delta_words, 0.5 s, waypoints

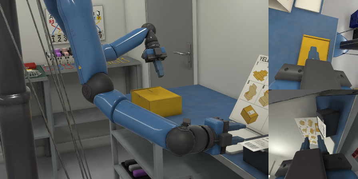R 284 403 1076, 82 14 55, -13 99 -5, 30. L 102 353 1748, 20 85 -48, -93 2 -36, 0. Base. Camera 534, -1 23 97, 100 6 0

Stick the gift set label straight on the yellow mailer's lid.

R right 10 down 42 away 6 tipaway 1 tipright 3 L near 1 open 1 B500500500
